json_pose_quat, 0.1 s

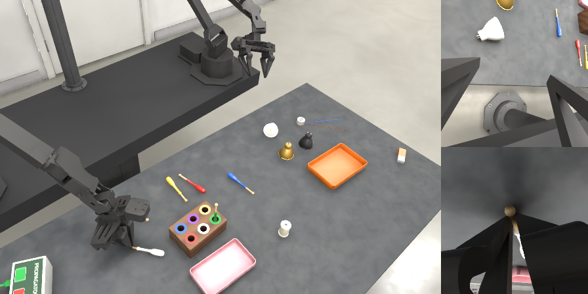R 462 -216 15, 40 15 -90, -55 82 -11, 4. L 299 421 168, 55 -42 -72, -26 -91 34, 66. Camera 919 -405 855, -47 51 -72, 70 72 6
{"right": {"position": [0.462, -0.216, 0.015], "rotation": [0.218, -0.296, 0.930, 0.011], "gripper": 0.004}, "left": {"position": [0.299, 0.421, 0.168], "rotation": [0.206, 0.924, -0.069, 0.315], "gripper": 0.066}}

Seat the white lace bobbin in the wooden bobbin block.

{"right": {"position": [0.460, -0.218, 0.018], "rotation": [0.207, -0.287, 0.935, 0.015], "gripper": 0.000}, "left": {"rotation": [0.206, 0.924, -0.068, 0.315]}}
